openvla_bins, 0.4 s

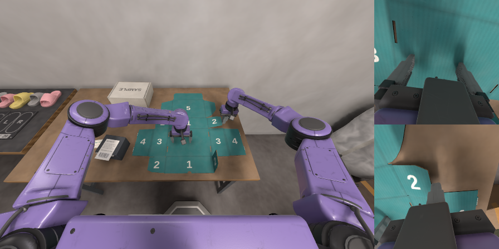R 237 -23 812, -9 60 79, 100 5 7, 0. L -34 95 754, 0 60 80, 100 0 0, 93. Base. Head 0 53. Camera 672, 0 -61 -79

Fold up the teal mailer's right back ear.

99 113 108 140 121 136 0 128 128 128 128 128 128 255 128 128 128 128 128
